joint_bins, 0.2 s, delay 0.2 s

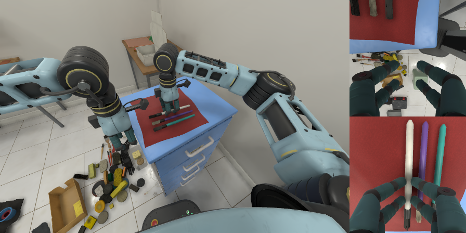R joints 90 29 -79 93 90 -101 -126, 483 -90 981, 0 0 -100, -99 -17 0, 6, tips 19 -9 130, 19 12 131, -19 11 131, -19 -11 131. L joints 111 36 -89 120 -70 93 -83, 352 77 1027, 0 0 -100, -98 -21 0, 28, tips 19 22 131, 19 -22 131, -19 -22 131, -19 22 131. Torso joints 652. Base. Head -15 49. Camera 129 -19 1349, 64 -17 -75, -26 -97 0

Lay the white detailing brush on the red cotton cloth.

128 127 128 127 128 128 127 0 128 128 128 128 128 128 128 128 128 128 128 128 128 128 128 128 128 128 128 64 128 128 128 128 128 128 128 128 128 128 128 128 128 128 128 128 128 128
